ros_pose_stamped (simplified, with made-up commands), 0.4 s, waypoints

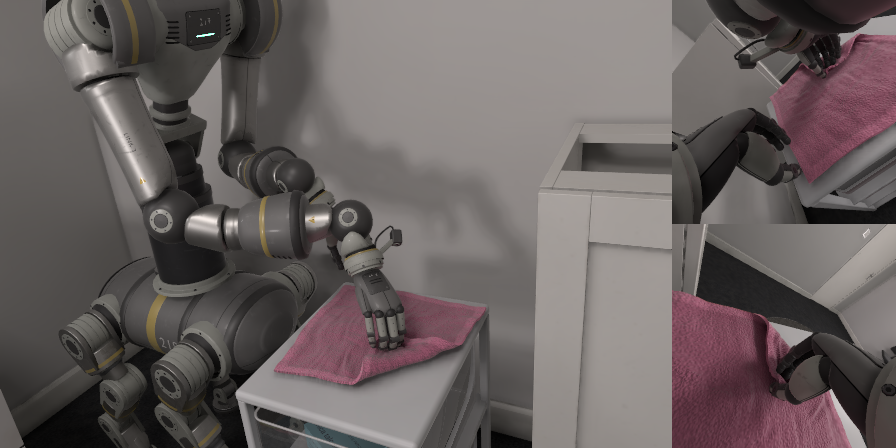R 632 -129 639, 0 0 -100, 79 -61 0, 13, tips 13 26 104, 17 52 105, 3 52 105, -11 52 102, -24 52 92. L 478 7 680, 5 0 -100, -100 -4 -5, 28, tips 12 -19 105, 18 -60 105, 3 -60 105, -10 -60 102, -23 -62 92. Camera 1005 -783 1152, -53 76 -37, 84 53 -12
right_pose: {position: {x: 0.6316, y: -0.1285, z: 0.6393}, orientation: {x: 0.898, y: 0.439, z: 0.000, w: 0.000}}
right_gripper: {position: 0.0131}
right_thumb: {thumb_x: 0.0127, thumb_y: 0.0263, thumb_z: 0.1044}
right_index: {index_x: 0.0173, index_y: 0.0517, index_z: 0.1053}
right_middle: {middle_x: 0.0033, middle_y: 0.0522, middle_z: 0.1052}
right_ring: {ring_x: -0.0105, ring_y: 0.0518, ring_z: 0.1024}
right_little: {little_x: -0.0237, little_y: 0.0523, little_z: 0.0917}
left_pose: {position: {x: 0.4781, y: 0.0071, z: 0.6800}, orientation: {x: -0.722, y: 0.691, z: -0.018, w: 0.017}}
left_gripper: {position: 0.0278}
left_thumb: {thumb_x: 0.0122, thumb_y: -0.0192, thumb_z: 0.1046}
left_index: {index_x: 0.0176, index_y: -0.0596, index_z: 0.1052}
left_middle: {middle_x: 0.0035, middle_y: -0.0596, middle_z: 0.1051}
left_ring: {ring_x: -0.0104, ring_y: -0.0601, ring_z: 0.1022}
left_little: {little_x: -0.0231, little_y: -0.0619, little_z: 0.0919}

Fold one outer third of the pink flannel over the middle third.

right_pose: {position: {x: 0.6352, y: -0.1321, z: 0.6386}, orientation: {x: 0.898, y: 0.440, z: 0.000, w: -0.001}}
right_gripper: {position: 0.0000}
right_thumb: {thumb_x: 0.0139, thumb_y: 0.0381, thumb_z: 0.1003}
right_index: {index_x: 0.0173, index_y: 0.0457, index_z: 0.1031}
right_middle: {middle_x: 0.0033, middle_y: 0.0487, middle_z: 0.1041}
right_ring: {ring_x: -0.0105, ring_y: 0.0461, ring_z: 0.1023}
right_little: {little_x: -0.0227, little_y: 0.0478, little_z: 0.0917}
left_pose: {position: {x: 0.4782, y: 0.0071, z: 0.6802}, orientation: {x: -0.722, y: 0.691, z: -0.018, w: 0.017}}
left_gripper: {position: 0.0280}
left_thumb: {thumb_x: 0.0123, thumb_y: -0.0189, thumb_z: 0.1046}
left_index: {index_x: 0.0176, index_y: -0.0597, index_z: 0.1052}
left_middle: {middle_x: 0.0035, middle_y: -0.0595, middle_z: 0.1051}
left_ring: {ring_x: -0.0104, ring_y: -0.0598, ring_z: 0.1022}
left_little: {little_x: -0.0231, little_y: -0.0620, little_z: 0.0921}
